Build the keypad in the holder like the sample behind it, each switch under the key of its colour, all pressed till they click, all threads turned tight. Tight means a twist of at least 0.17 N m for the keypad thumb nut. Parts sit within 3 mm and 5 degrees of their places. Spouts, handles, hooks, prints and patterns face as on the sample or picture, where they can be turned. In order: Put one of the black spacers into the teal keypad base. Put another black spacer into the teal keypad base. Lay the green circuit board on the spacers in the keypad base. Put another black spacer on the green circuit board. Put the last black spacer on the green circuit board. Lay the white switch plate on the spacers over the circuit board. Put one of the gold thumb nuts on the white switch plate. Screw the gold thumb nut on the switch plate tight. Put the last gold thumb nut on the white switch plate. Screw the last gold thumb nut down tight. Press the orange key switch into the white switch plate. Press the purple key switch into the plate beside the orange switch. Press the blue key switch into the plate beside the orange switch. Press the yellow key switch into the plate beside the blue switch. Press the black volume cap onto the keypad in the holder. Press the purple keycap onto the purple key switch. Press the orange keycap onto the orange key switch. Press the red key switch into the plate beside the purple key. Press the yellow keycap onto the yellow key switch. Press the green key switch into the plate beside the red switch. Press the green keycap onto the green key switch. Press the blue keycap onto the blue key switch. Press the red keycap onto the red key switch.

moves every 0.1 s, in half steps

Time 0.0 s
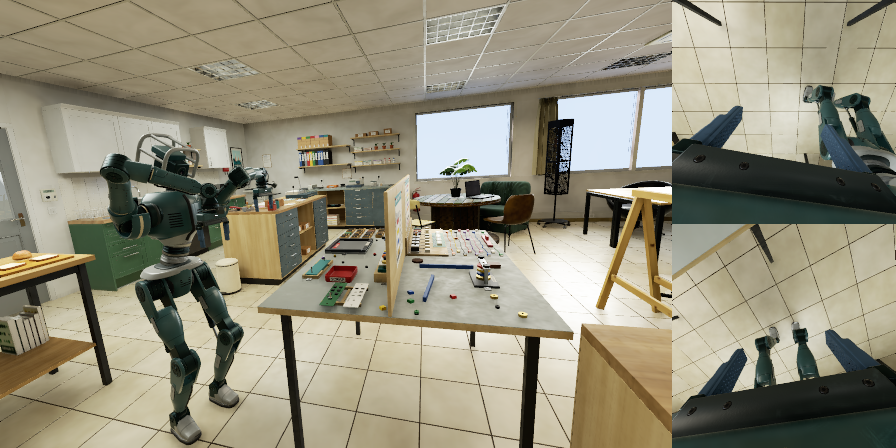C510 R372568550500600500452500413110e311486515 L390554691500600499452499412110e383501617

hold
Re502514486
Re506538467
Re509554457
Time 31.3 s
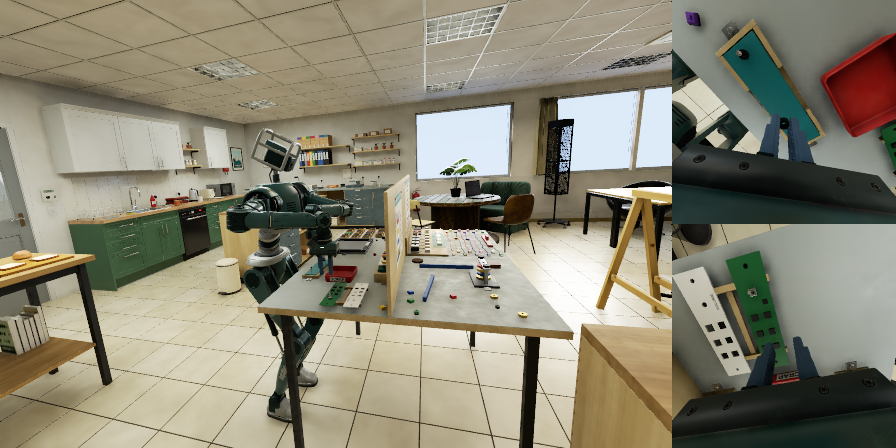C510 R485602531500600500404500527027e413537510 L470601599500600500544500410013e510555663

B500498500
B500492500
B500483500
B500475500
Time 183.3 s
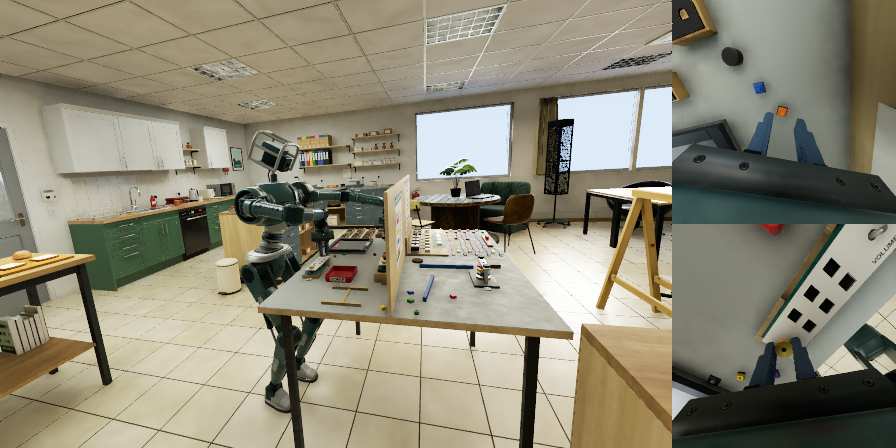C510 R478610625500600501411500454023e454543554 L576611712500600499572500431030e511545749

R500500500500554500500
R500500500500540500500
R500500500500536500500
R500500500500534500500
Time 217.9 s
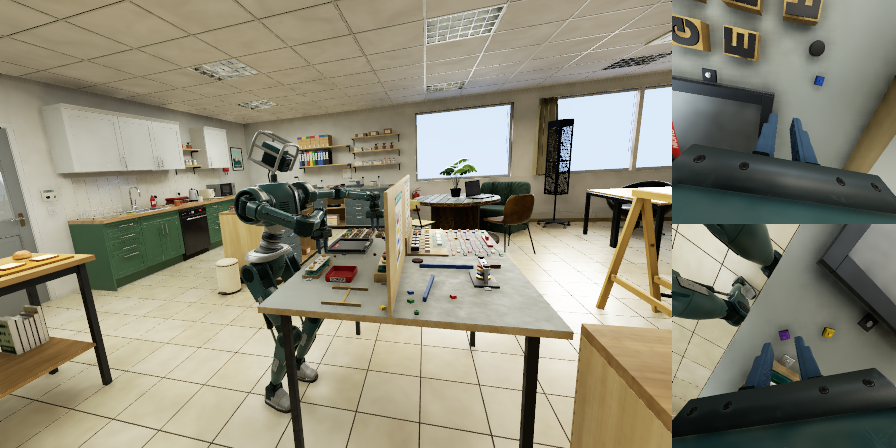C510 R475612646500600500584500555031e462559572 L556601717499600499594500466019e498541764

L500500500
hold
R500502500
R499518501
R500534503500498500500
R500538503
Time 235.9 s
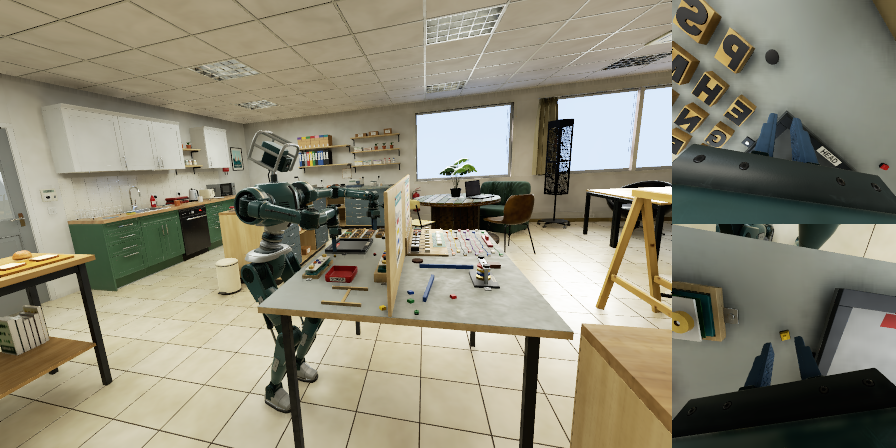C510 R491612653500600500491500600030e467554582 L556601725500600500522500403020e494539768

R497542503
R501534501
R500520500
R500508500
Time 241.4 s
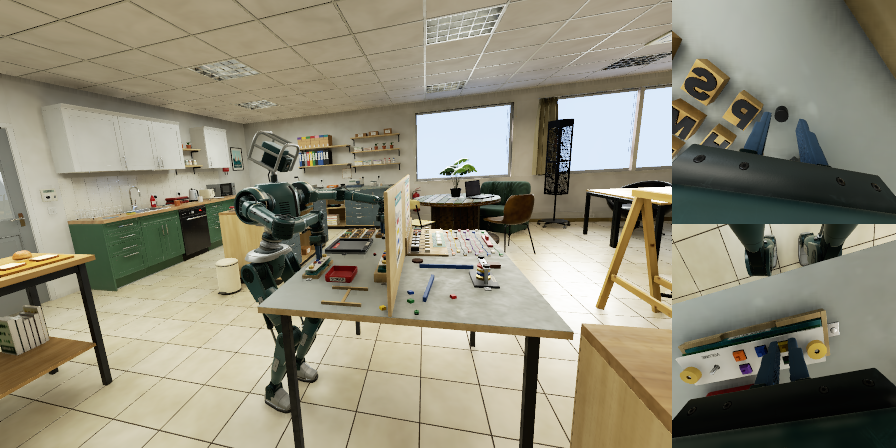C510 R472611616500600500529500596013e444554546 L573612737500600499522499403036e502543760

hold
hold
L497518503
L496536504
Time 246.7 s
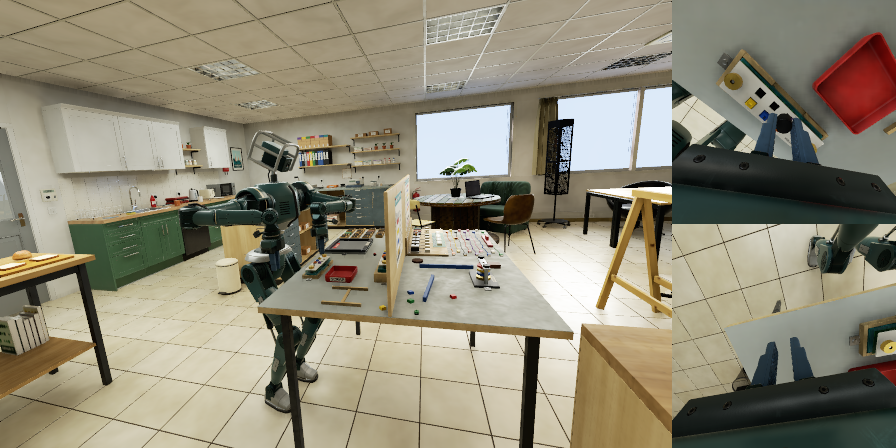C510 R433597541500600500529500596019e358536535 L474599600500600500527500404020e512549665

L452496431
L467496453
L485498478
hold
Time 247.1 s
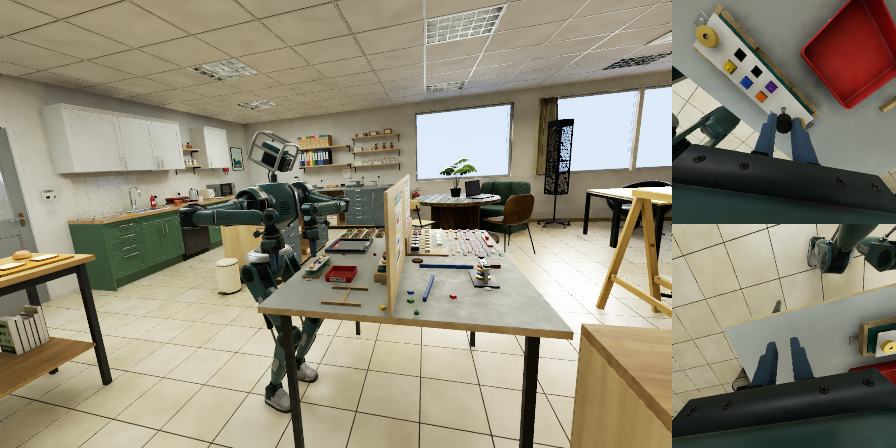C510 R433597541500600500529500596019e358536535 L467598590500600500528500404020e505548655

hold
hold
hold
L500514500
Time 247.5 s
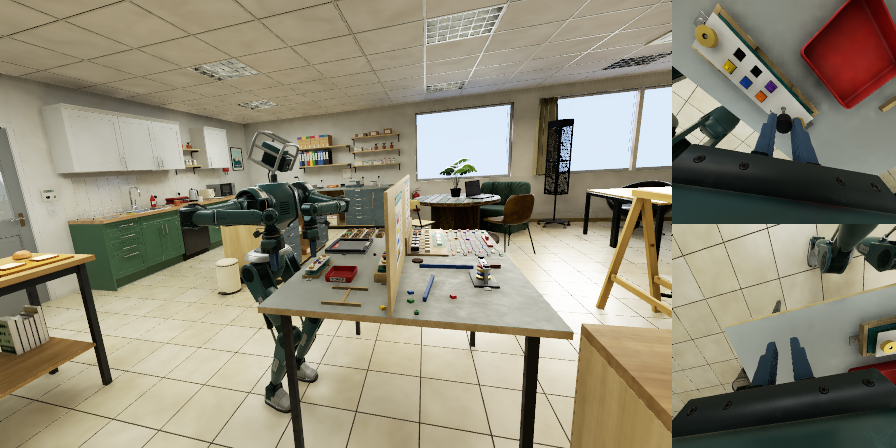C510 R433597541500600500529500596019e358536535 L467598590500600500528500404020e505548655

L500530500500502500500
L499534501
L499530501
L500526500
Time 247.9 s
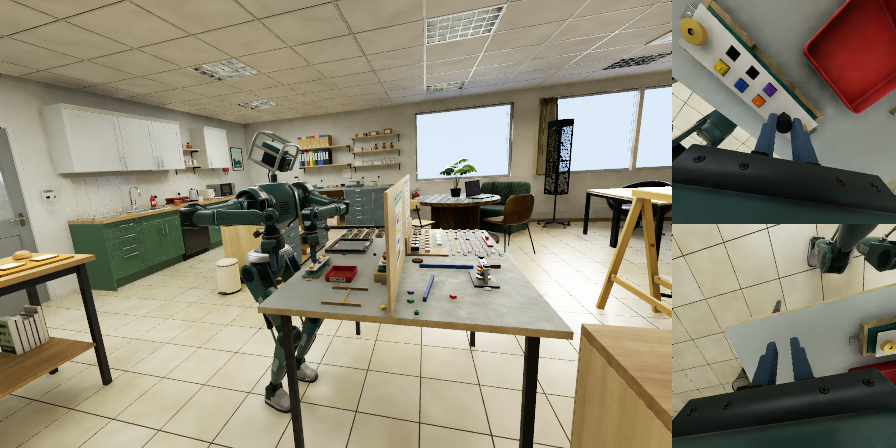C510 R433597541500600500529500596019e358536535 L466605590500600500527500404020e505551655

L501522499
L500518500
L499514501
L500508500
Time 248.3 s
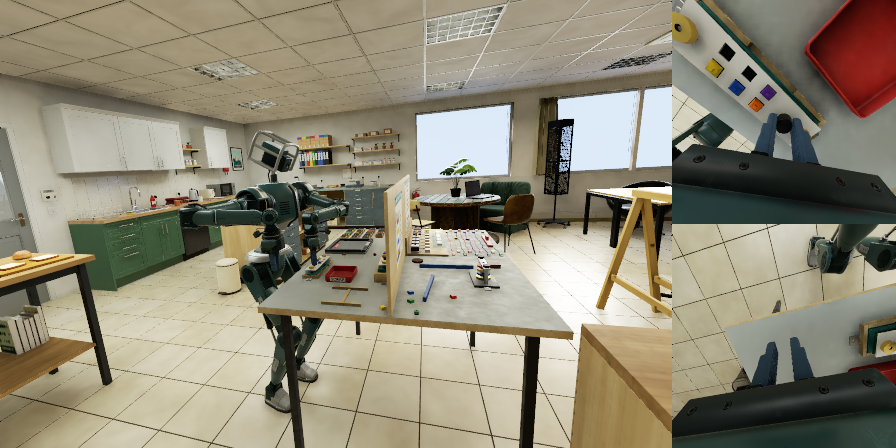C510 R433597541500600500529500596019e358536535 L466608590500600500527500404020e504553655

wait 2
L500506500
L500510500
L500516500
L499522501
hold
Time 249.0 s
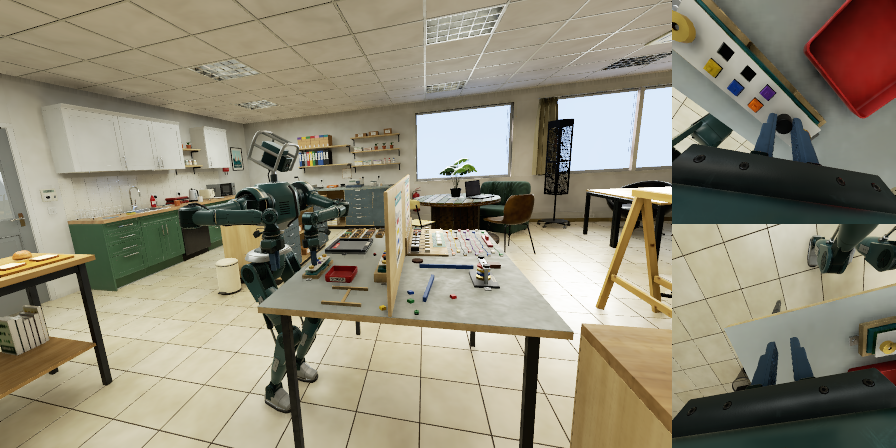C510 R433597541500600500529500596019e358536535 L466609590500600499527499404021e504553655

hold
L501510501
L501500501
hold
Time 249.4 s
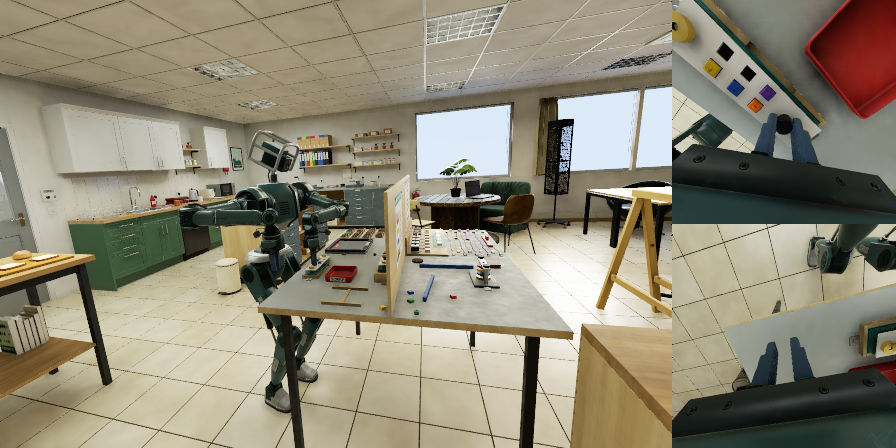C510 R433597541500600500529500596019e358536535 L466609590500600500527500404020e504553655

hold
hold
L500480500
L499460499
L497450497500500497500
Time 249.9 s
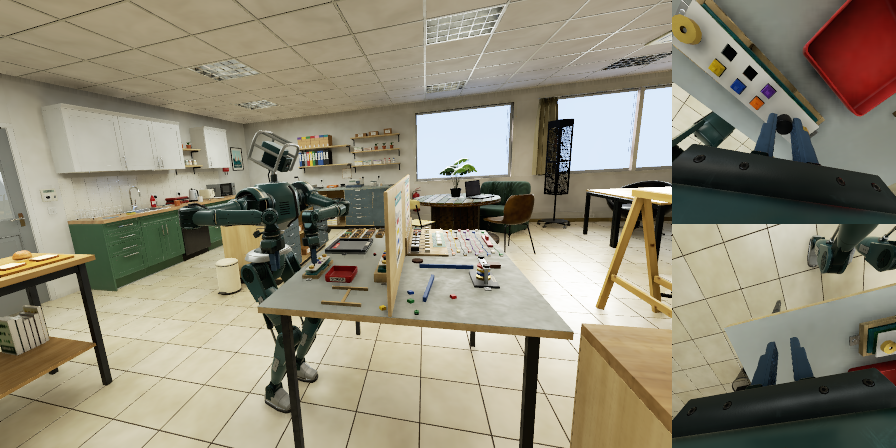C510 R433597541500600500529500596019e358536535 L466605590500600500527500404020e504551655

L499458499
L499474499
hold
hold
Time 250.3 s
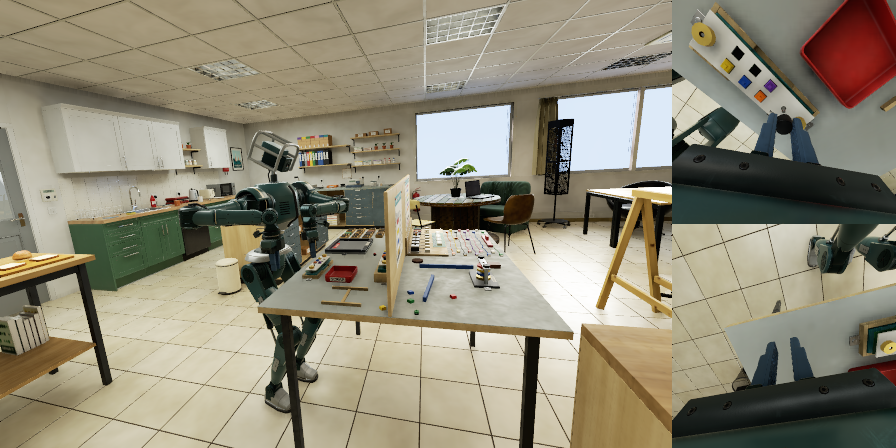C510 R433597541500600500529500596019e358536535 L466599590501600500527500404020e504548654

hold
L500514500501500499500
L500526500501500496500
L501530501
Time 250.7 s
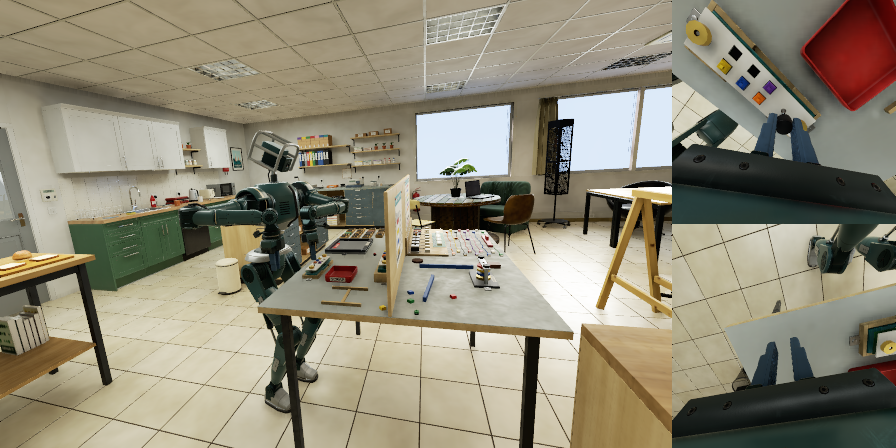C510 R433597541500600500529500596019e358536535 L466603590503600501527500404020e504549654

L501526501500498497500
L501524501
L500520500
L500516500
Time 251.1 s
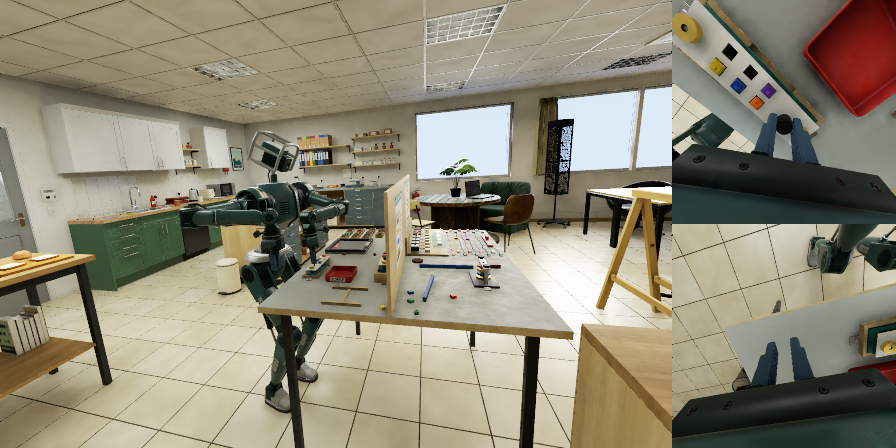C510 R433597541500600500529500596019e358536535 L466607590504600501528500404020e504551654

L500512500
L500508500
hold
hold
hold
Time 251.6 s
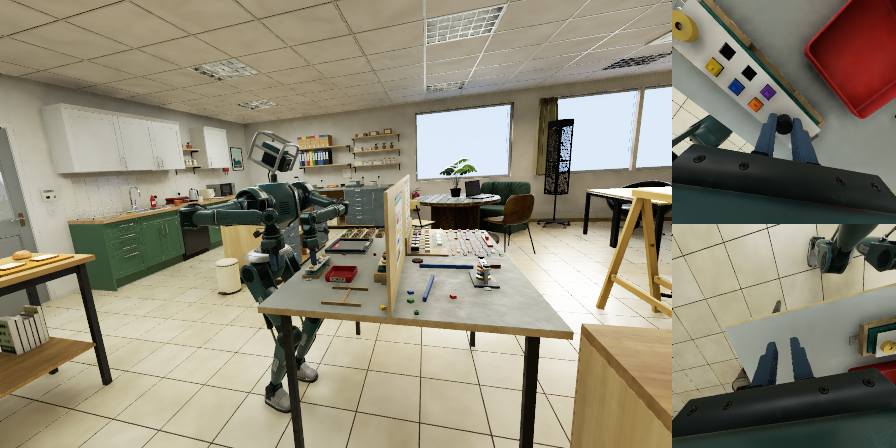C510 R433597541500600500529500596019e358536535 L466608590504600501528500404020e503552654

L499504499
L499510499
L497514500
L497518500
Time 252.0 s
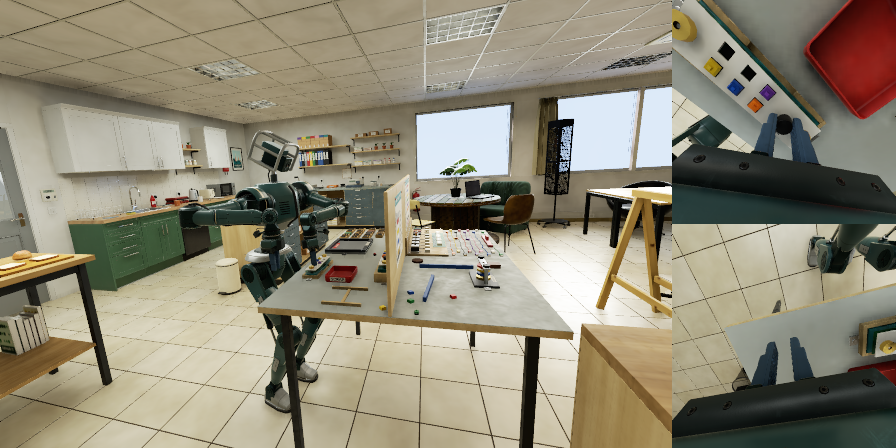C510 R433597541500600500529500596019e358536535 L466609590504600500528499404020e503552654

hold
hold
L497510500
L497502500
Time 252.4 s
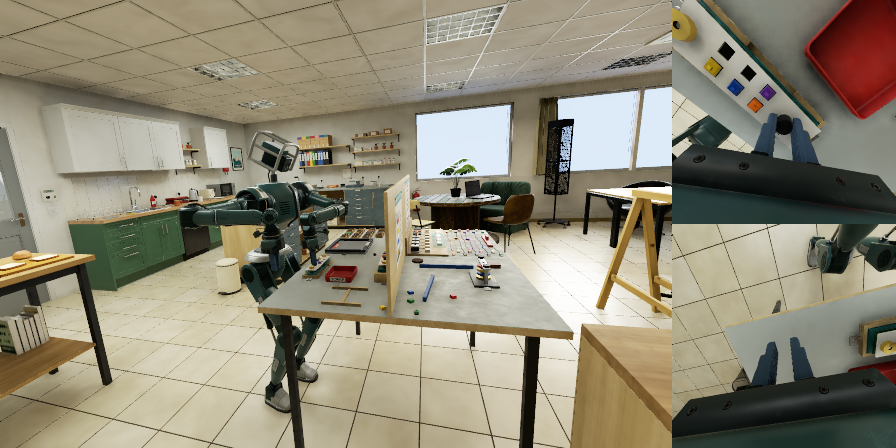C510 R433597541500600500529500596019e358536535 L466609590504600500528499404020e503552654

L497502500501502501500
hold
hold
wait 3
L500502500500500503500
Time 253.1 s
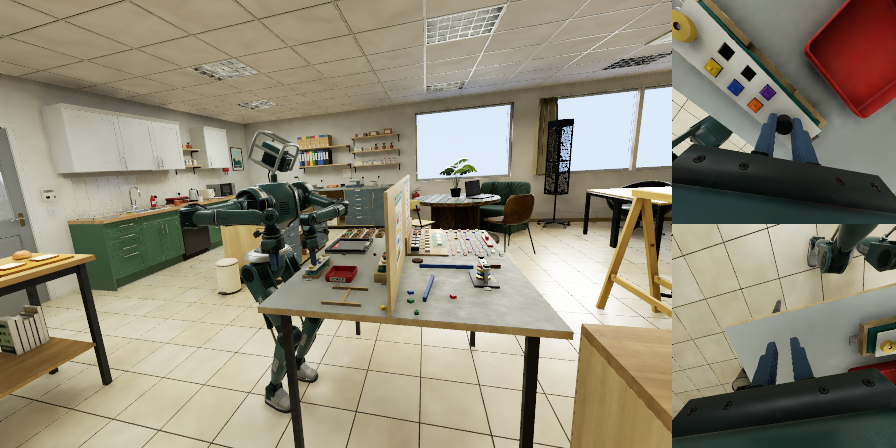C510 R433597541500600500529500596019e358536535 L466609590504600501527500404020e503552654

hold
hold
L500502500500500500510
L500502500500500500507
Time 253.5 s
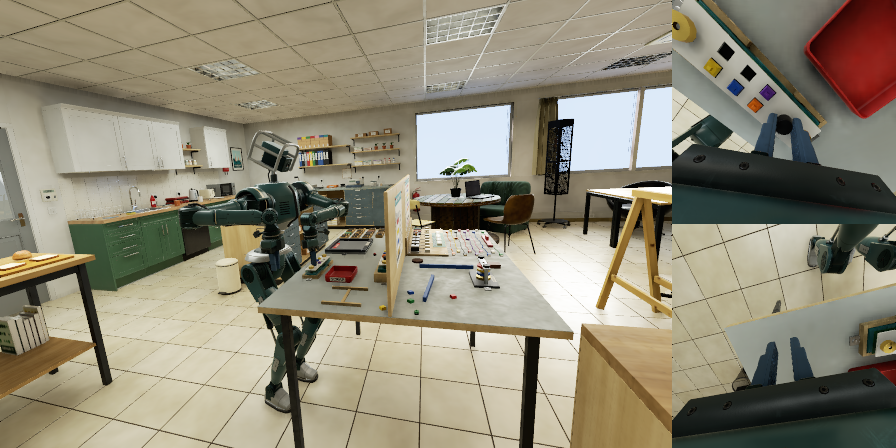C510 R433597541500600500529500596019e358536535 L466609590502600501527500404021e503552654

hold
hold
L500496500
L500480500
L500466500
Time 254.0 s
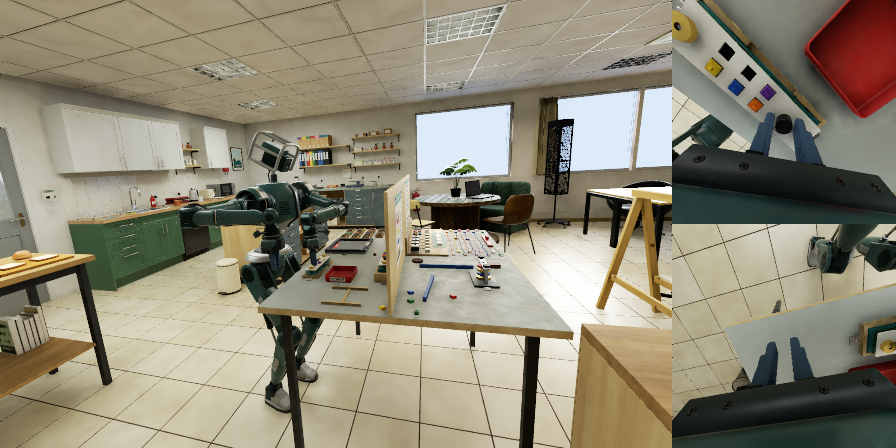C510 R433597541500600500529500596019e358536535 L466608590502600501527500404027e503551654

L500472500500500503500
L500490500497500506500
hold
L499502501500500503500
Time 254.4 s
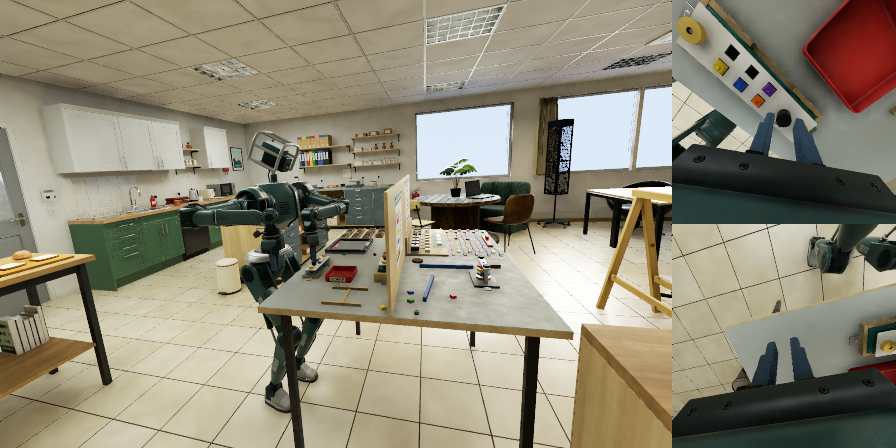C510 R433597541500600500529500596019e358536535 L466604590500600500527500404027e505550655

hold
L500500500
L500500500500500500480
hold
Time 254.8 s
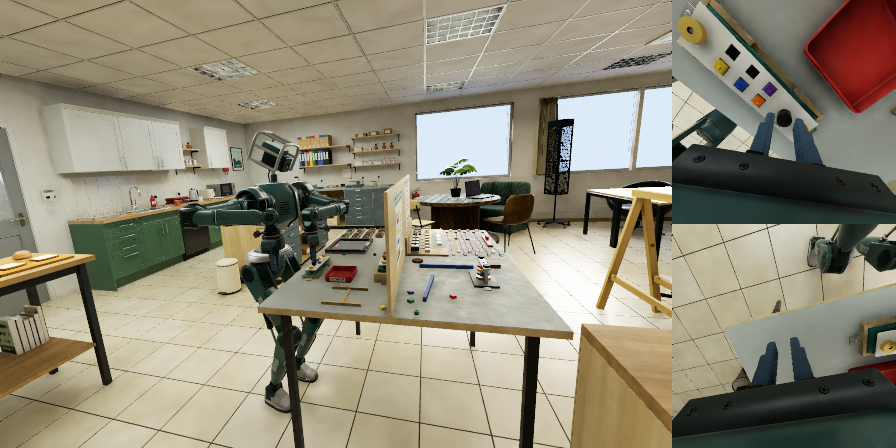C510 R433597541500600500529500596019e358536535 L466604590499600500527500404023e505550655

L500500500
hold
hold
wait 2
L500504500
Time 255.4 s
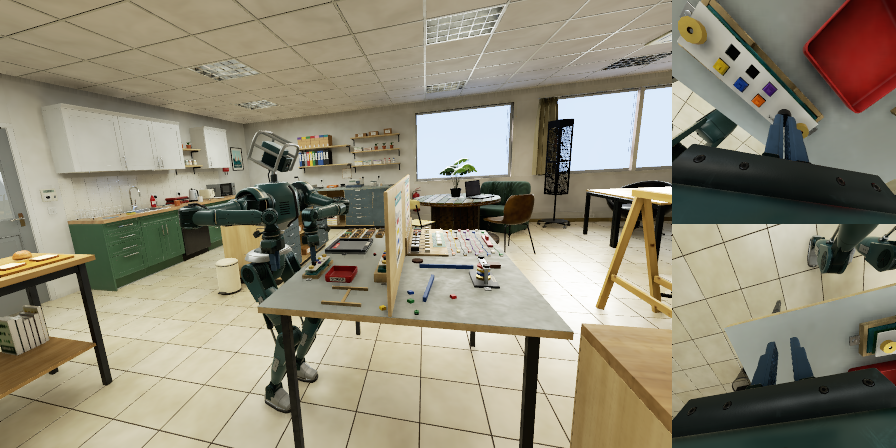C510 R433597541500600500529500596019e358536535 L466604590499600500527500404005e505550655

L500508500
L500514500
L500518500
L500528500
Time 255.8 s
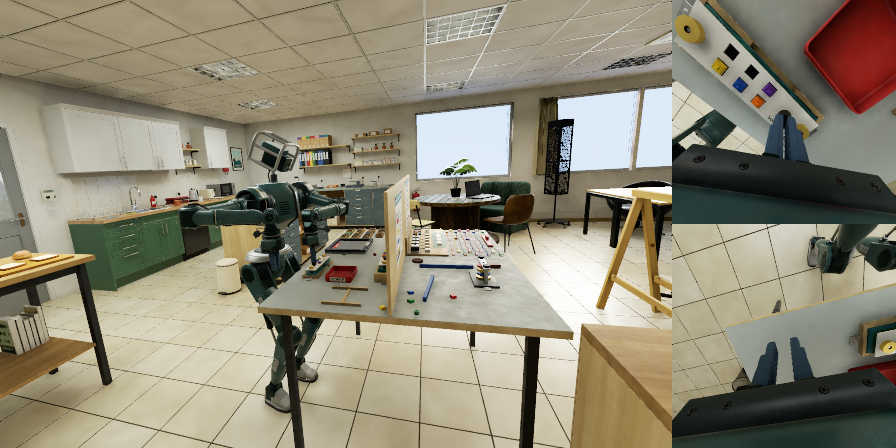C510 R433597541500600500529500596019e358536535 L466605590499600500527500404005e504551655

L501536501
L501538501
L500532500
L500514500
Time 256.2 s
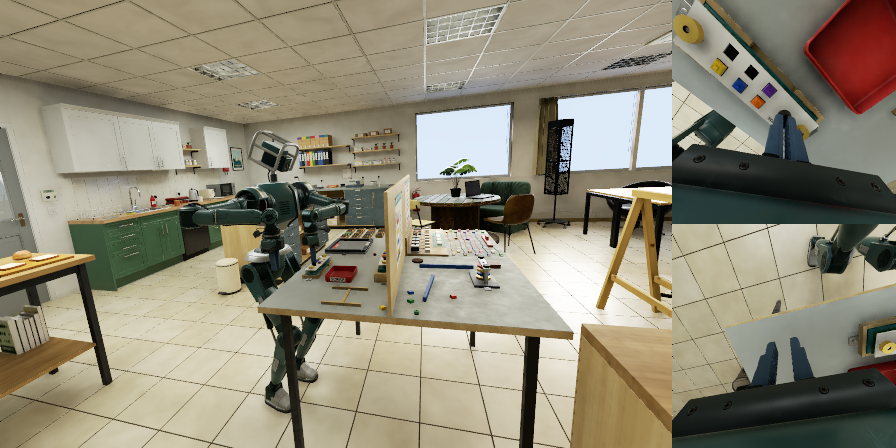C510 R433597542500600500529500596019e358536535 L466605590500600499527500404005e504551655

L500496500
L500492500
L500492500
hold
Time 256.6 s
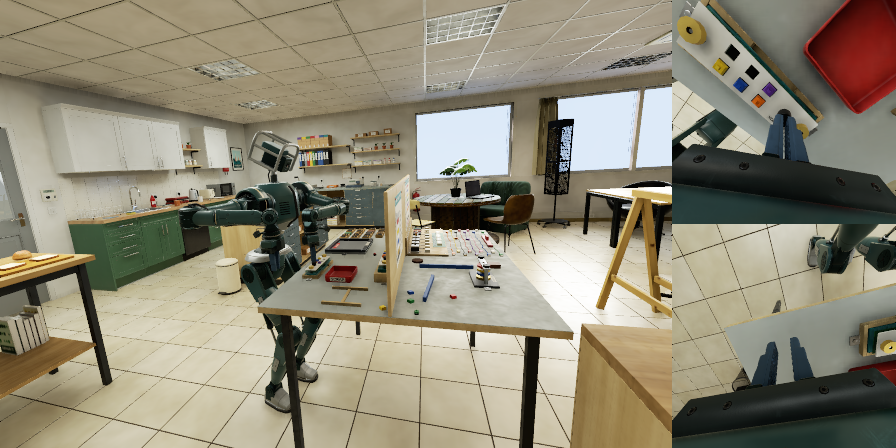C510 R433597541500600500529500596019e358536535 L466604590499600500527500404005e505550655

hold
R500500500500500500513 L500496500500500500527
R500500503 L502490504500498500500
R509500519 L514474521500486500500
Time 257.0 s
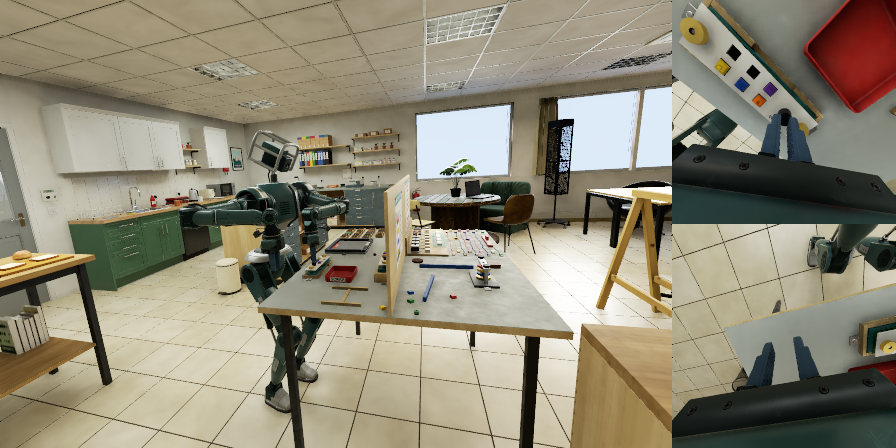C510 R433597541500600500529500596032e358536535 L466603590499600500527500404015e505550655

R521500539500498500500 L526464543500472500500e531494537
R535500559500496500500 L538472565500464500500e544500559
R543500572500494500500 L546490577500464500500e549508577
R547500579500494500500 L550500584500464500500
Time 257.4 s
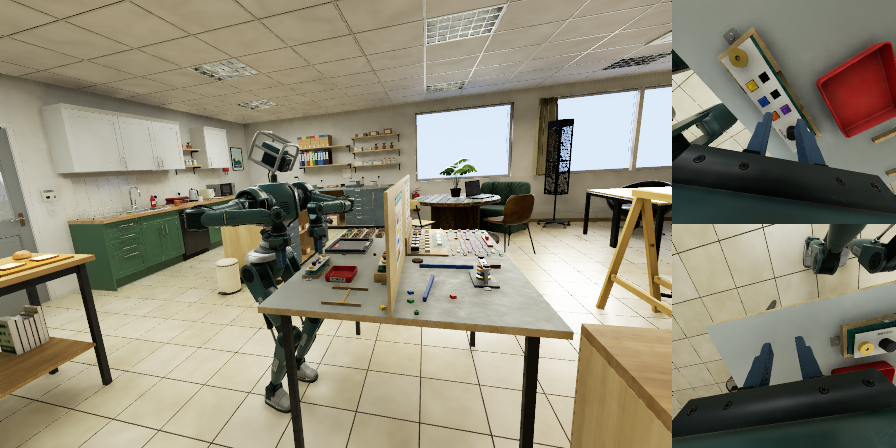C510 R439597552500600500527500596032e368538531 L473598602500600500548500412032e513549666

R547500581500494500500 L550502587500464500500
R546502580e600508480 L550500587501462501500
R544502576501496501500 L549500586501462501500
R538500565500496500500 L549502586501464499500
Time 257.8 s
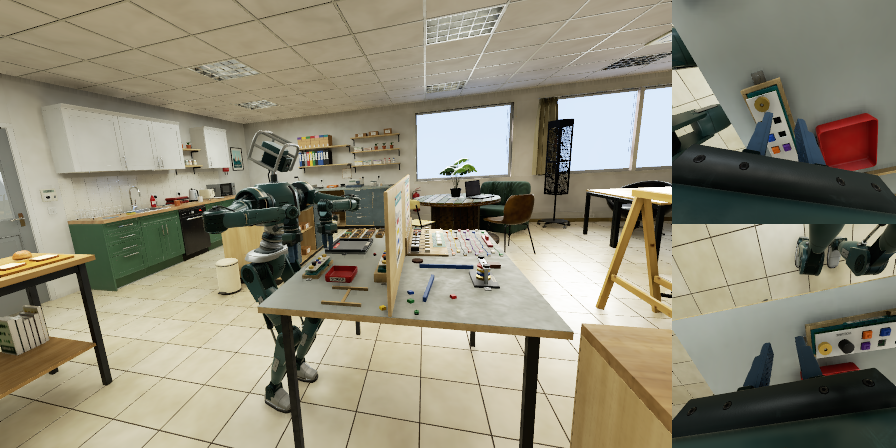C510 R449597569500600500523500597032e388540526 L484598620499600499570500429032e521551686

R529500551500496500500 L550502584501464499500
R515500528 L549500583501464501500
L547502581501464501500
L540508569500470500500
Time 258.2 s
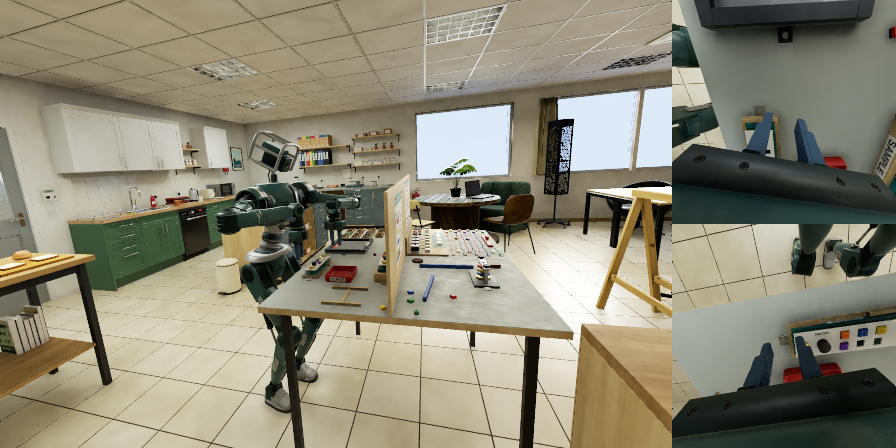C510 R453597576499600500522500598032e397541526 L495599637499600500586500449032e524551707

R500500500 L532514554501474499500
L517512529
L506506508
L500502500500500500500
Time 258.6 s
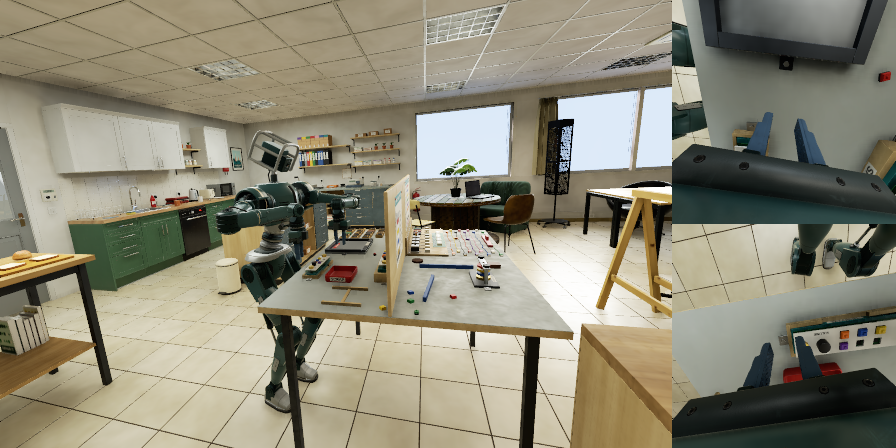C510 R454597576500600500522500598032e397541526 L499601645500600500592500460032e523551716

L500500500
hold
hold
hold
B498501498
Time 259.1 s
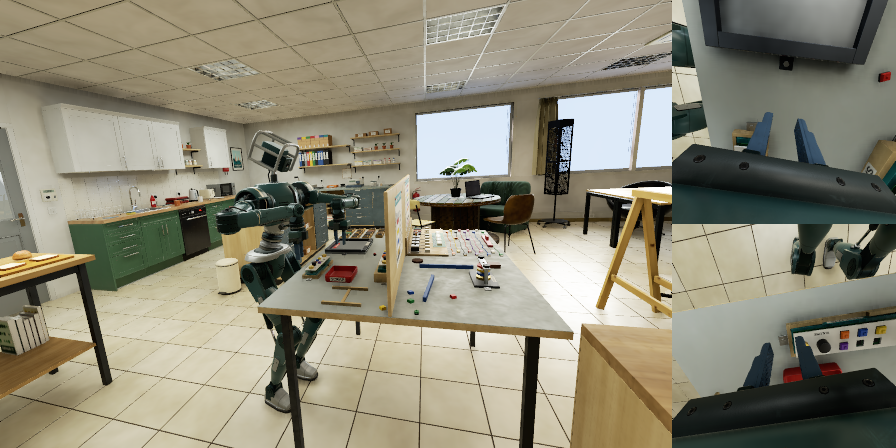C510 R453597576500600500521500598032e397541526 L499601645500600500592500460032e523551716

B495502495
B492504491
B488506487
B485509483
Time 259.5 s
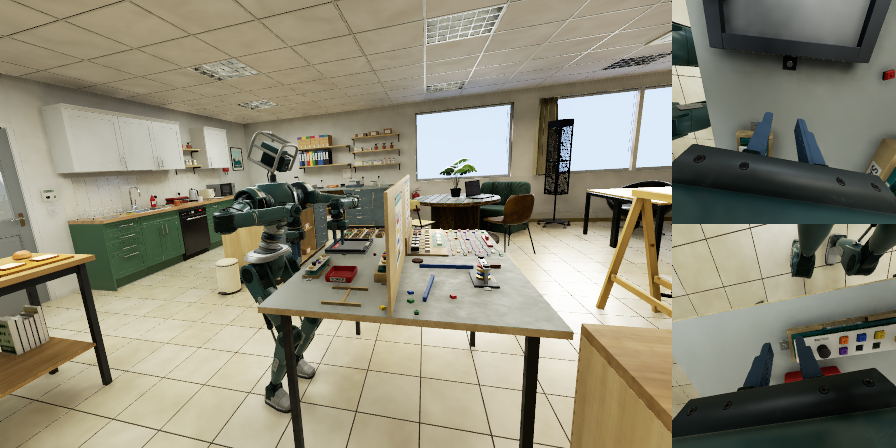C510 R450597577500600500524500597032e392541529 L497601645500600500591500458032e522551716

L500500500 B481511479
B478512476
B475514472
B472515469
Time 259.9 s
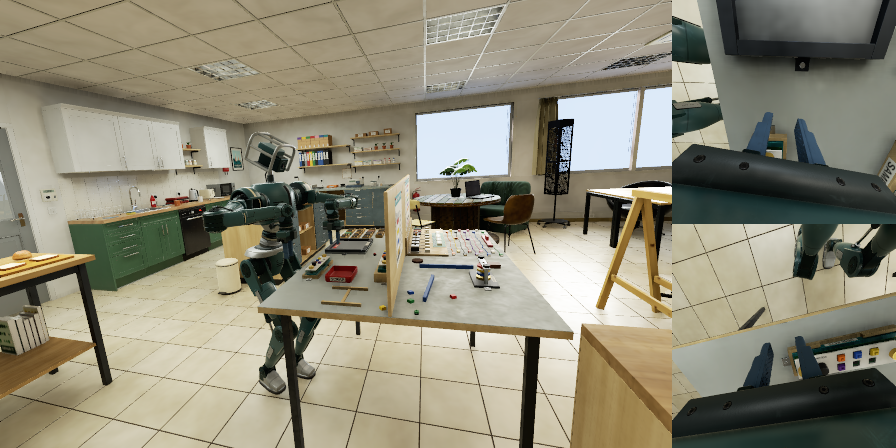C510 R440597583500600500529500596032e378541539 L491601647500600500588500453032e520551717

B468518465
B466519462
B463521458
B460523455
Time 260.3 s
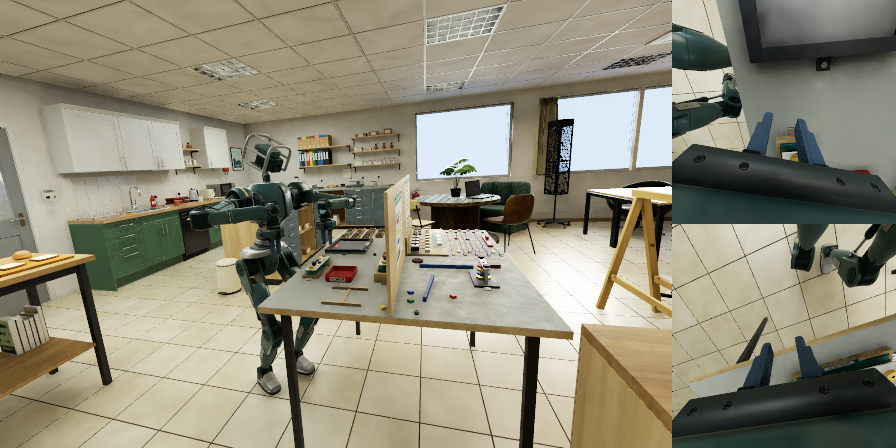C510 R421597595500600500541500591032e356541557 L479601653500600500582500442032e517551718

B457525452
B455526449
B452528446
B450530443
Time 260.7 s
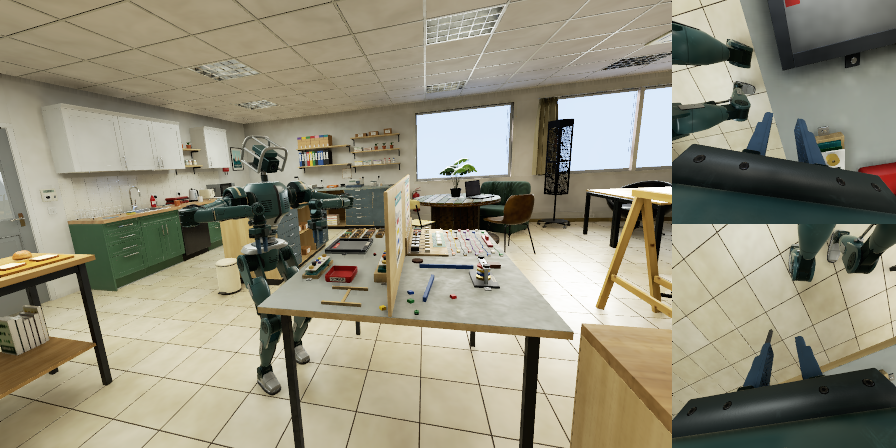C510 R400597612500600500554500584032e330541585 L466601661500600500572500431032e513551720

B447531440
B446532439
B443533436
B442535434
